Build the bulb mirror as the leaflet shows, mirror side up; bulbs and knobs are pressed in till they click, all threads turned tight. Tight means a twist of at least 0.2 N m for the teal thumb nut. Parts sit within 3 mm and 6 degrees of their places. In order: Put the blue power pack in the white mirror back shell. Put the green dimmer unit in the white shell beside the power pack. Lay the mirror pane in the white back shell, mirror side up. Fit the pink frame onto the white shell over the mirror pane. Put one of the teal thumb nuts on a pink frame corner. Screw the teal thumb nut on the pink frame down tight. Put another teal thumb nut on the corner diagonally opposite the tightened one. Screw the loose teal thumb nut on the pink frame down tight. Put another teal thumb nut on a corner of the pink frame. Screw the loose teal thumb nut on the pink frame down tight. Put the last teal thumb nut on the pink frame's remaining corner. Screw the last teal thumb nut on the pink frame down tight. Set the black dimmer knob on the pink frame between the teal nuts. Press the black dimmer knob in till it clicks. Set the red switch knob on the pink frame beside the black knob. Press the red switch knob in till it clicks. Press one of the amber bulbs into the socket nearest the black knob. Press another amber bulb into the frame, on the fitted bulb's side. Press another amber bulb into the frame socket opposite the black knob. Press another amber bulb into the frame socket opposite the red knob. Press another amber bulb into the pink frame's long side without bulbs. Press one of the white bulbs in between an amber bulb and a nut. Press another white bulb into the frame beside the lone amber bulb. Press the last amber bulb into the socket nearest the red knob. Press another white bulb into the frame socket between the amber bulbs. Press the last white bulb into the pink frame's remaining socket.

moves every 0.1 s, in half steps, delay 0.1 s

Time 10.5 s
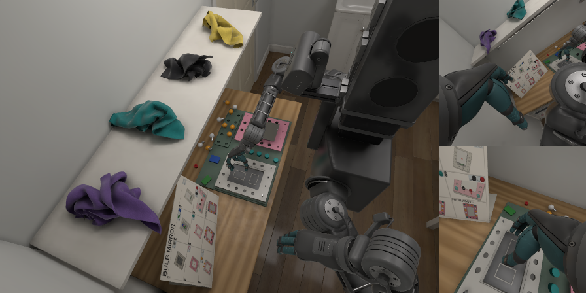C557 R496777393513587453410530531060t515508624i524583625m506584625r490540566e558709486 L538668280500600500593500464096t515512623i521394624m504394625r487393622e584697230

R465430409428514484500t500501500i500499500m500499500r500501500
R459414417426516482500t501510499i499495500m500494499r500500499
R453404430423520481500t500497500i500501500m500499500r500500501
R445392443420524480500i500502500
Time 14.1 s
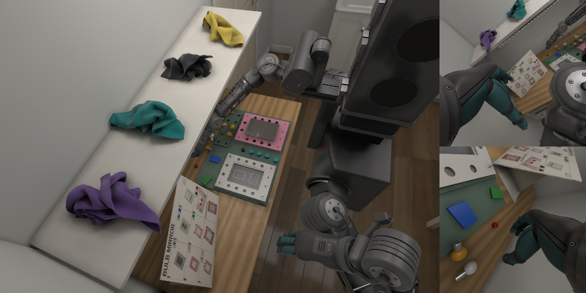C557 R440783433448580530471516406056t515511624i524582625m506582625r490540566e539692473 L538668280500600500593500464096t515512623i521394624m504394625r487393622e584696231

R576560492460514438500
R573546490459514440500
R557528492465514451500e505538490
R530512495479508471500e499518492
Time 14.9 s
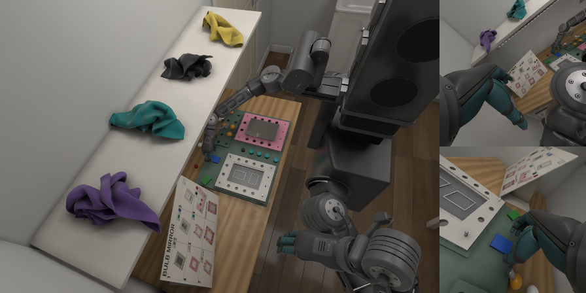C557 R460797430500600499464499407056t515511624i524582625m506582625r490540566e543709472 L538668280500600500593500464096t515512623i521394624m504394625r487393622e584697230

R511538490
R507530495
R502518499
hold
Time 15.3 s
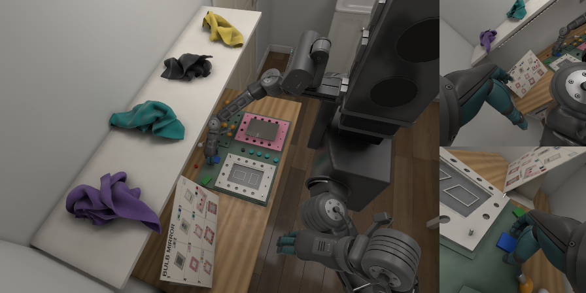C557 R462804428499600500463500407056t515511624i524582625m506582625r490540566e544712471 L538668280500600500593500464096t515512623i521394624m504394625r487393622e584697231

hold
hold
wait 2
R501500502
hold
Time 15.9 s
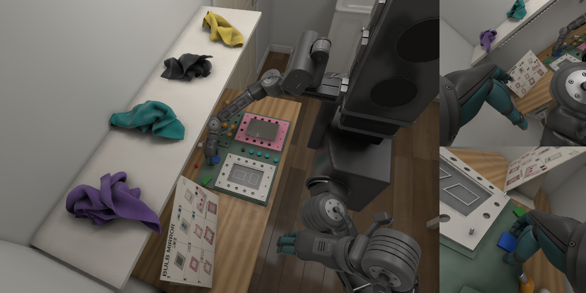C557 R462805428499600500463500407056t515511624i524582625m506582625r490540566e544713471 L538668280500600500593500464096t515512623i521394624m504394625r487393622e584697231

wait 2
Rt500505500i500495500m500495500
hold
Rt500505500i500495500m500495500
Rt500504500i500495500m500495500
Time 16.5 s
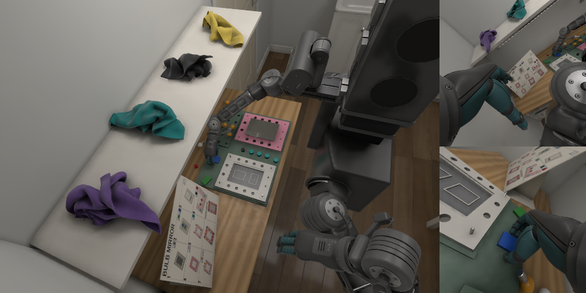C557 R462805428499600500463500407051t515514624i524580625m506580625r490540566e544713471 L538668280500600500593500464096t515512623i521394624m504394625r487393622e584697231

Rt500504500i500495500m500496500
Rt500504500i500495500m500496500
Rt500504500i500495500m500496500
Rt500504500i500499500m500496500
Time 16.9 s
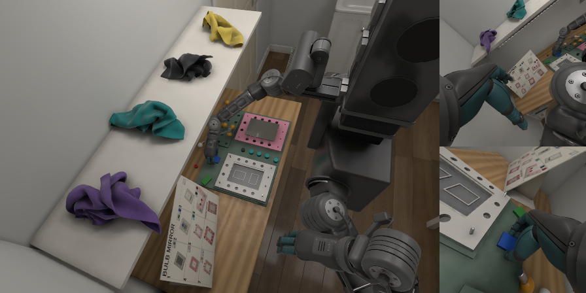C557 R462805428499600500463500407039t515519625i524573625m506573625r490540566e544713471 L538668280500600500593500464096t515512623i521394624m504394625r487393622e584697231

Rt500502500i500499500m501500500
Rt500508498i500496499m500498499r500500498
Rt501513497i499493498m500495498r500500497
Rt501514497i499492498m500493498r500500497
R502486499t501514497i499492498m500493498r500500497
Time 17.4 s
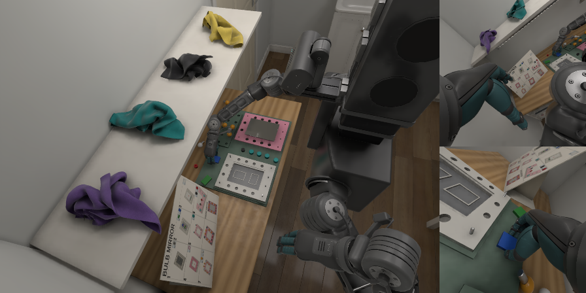C557 R462805428499600500463500407036t515521624i524572625m506572625r490540564e544713471 L538668280500600500593500464096t515512623i521394624m504394625r487393622e584697231

R503462497r500500497
R523454481501500502500r500500497e512460534
R558470454497500503500i499492499r500501497e525458544
R587488430495500504500e528466543
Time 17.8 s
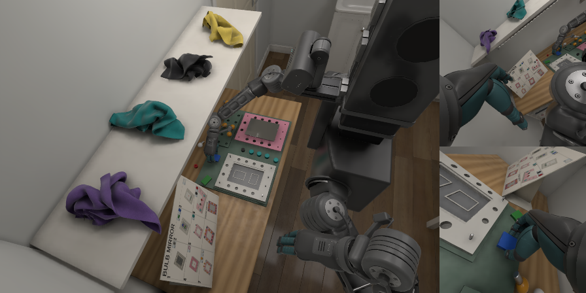C557 R464799427499600501463500407035t515521624i524571625m507572625r490540561e545708475 L538668280500600500593500464096t515512623i521394624m504394625r487393622e584697231

R599498421496500506500r500501497e526466537
R598498420496500506500e510462522
R597500422496500506500e497454510
R579506435496500506500t502514497r500501499e489468498
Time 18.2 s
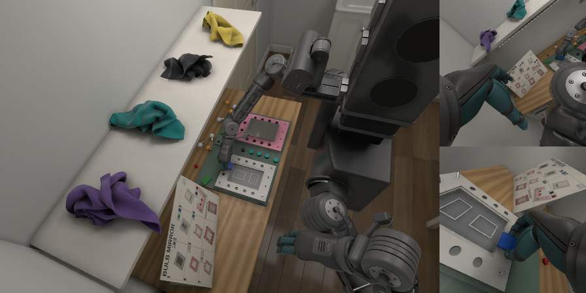C557 R483797411494600498463496407035t515521624i524571626m507572625r490542557e550700482 L538668280500600500593500464096t515512623i521394624m504394625r487393622e584697231

R553522458e494502494
R526526478
R509514490
R501502497
